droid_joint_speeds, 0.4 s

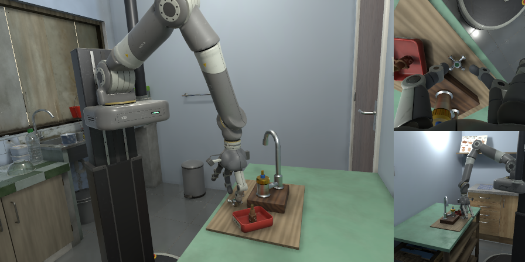R joints -7 60 31 119 -83 30 -68, 397 257 62, -3 1 -100, -93 36 3, 45, tips 0 -35 176, 30 124 157, 0 32 178, -30 124 157. Torso joints 892. Base. Camera 980 -363 473, -77 61 -20, 63 77 -8

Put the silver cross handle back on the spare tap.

[0.00, 0.03, -0.02, -0.04, 0.00, -0.01, -0.02, 0.85, 0.000, 0.026, -0.006, 0.000, -0.008, 0.007, 0.000, -0.036, -0.009, 0.000, -0.003, 0.002, 0.000, 0.000, 0.000, 0.000]
